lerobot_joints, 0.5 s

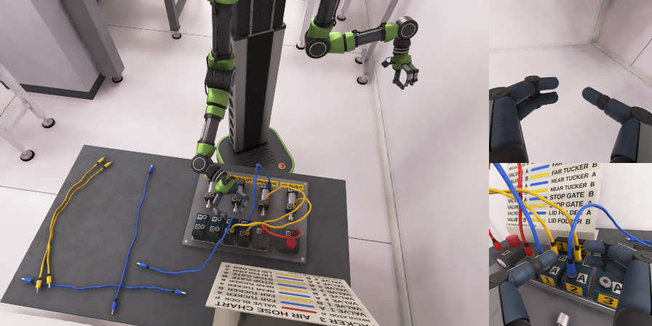R joints 38 2 61 96 -69 -24, 581 -393 119, 98 -16 -10, -16 -99 0, 36, tips 0 -27 130, 12 25 130, -12 26 131. L joints 64 -9 120 20 -99 -74, 384 479 245, 87 -17 -47, -44 21 -88, 31, tips 0 24 129, 12 -24 130, -12 -24 130. Torso joints 780. Base. Camera 904 -512 1073, -46 22 -86, 40 92 2
{"right_j1.pos": 37.5, "right_j2.pos": 1.9, "right_j3.pos": 61.2, "right_j4.pos": 96.3, "right_j5.pos": -68.8, "right_j6.pos": -23.7, "right_grip.pos": 28, "right_thumb_x.pos": 0.0, "right_thumb_y.pos": -27.0, "right_thumb_z.pos": 129.6, "right_index_x.pos": 11.5, "right_index_y.pos": 25.5, "right_index_z.pos": 130.2, "right_middle_x.pos": -11.5, "right_middle_y.pos": 25.8, "right_middle_z.pos": 130.6, "left_j1.pos": 63.6, "left_j2.pos": -8.8, "left_j3.pos": 119.6, "left_j4.pos": 20.3, "left_j5.pos": -99.3, "left_j6.pos": -73.7, "left_grip.pos": 24, "left_thumb_x.pos": 0.0, "left_thumb_y.pos": 24.2, "left_thumb_z.pos": 129.4, "left_index_x.pos": 11.5, "left_index_y.pos": -23.5, "left_index_z.pos": 130.2, "left_middle_x.pos": -11.5, "left_middle_y.pos": -23.5, "left_middle_z.pos": 130.2, "t1.pos": 780.3, "forward.pos": 0.0, "left.pos": 0.0, "turn_left.pos": 0.0}

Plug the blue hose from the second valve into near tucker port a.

{"right_j1.pos": 46.6, "right_j2.pos": -11.6, "right_j3.pos": 85.1, "right_j4.pos": 84.0, "right_j5.pos": -78.7, "right_j6.pos": -9.2, "right_grip.pos": 49, "right_thumb_x.pos": 0.0, "right_thumb_y.pos": -41.4, "right_thumb_z.pos": 141.4, "right_index_x.pos": 11.5, "right_index_y.pos": 36.2, "right_index_z.pos": 136.0, "right_middle_x.pos": -11.5, "right_middle_y.pos": 36.3, "right_middle_z.pos": 136.4, "left_j1.pos": 63.6, "left_j2.pos": -8.7, "left_j3.pos": 119.6, "left_j4.pos": 20.2, "left_j5.pos": -99.3, "left_j6.pos": -73.7, "left_grip.pos": 25, "left_thumb_x.pos": 0.0, "left_thumb_y.pos": 24.4, "left_thumb_z.pos": 129.5, "left_index_x.pos": 11.5, "left_index_y.pos": -23.8, "left_index_z.pos": 130.3, "left_middle_x.pos": -11.5, "left_middle_y.pos": -23.8, "left_middle_z.pos": 130.3, "t1.pos": 780.3, "forward.pos": 0.0, "left.pos": 0.0, "turn_left.pos": 0.0}
